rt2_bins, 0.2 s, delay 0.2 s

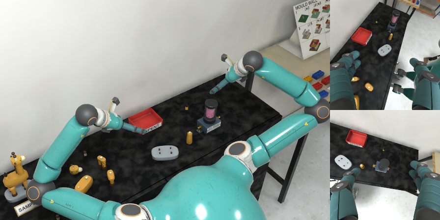R 386 -385 327, 61 -5 -79, 22 -94 24, 114, tips 0 -66 146, 12 65 147, -12 65 147. L 419 39 284, 13 -72 -69, -94 -30 14, 114, tips 0 66 146, 12 -65 147, -12 -65 147. Base. Camera -506 547 1299, 60 -44 -67, -58 -82 1

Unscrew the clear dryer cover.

0 140 124 105 165 143 67 78 128 131 128 128 122 128 128 122 128 127 89 116 134 180 178 77 128 125 128 128 133 128 128 133 128 128 128 128
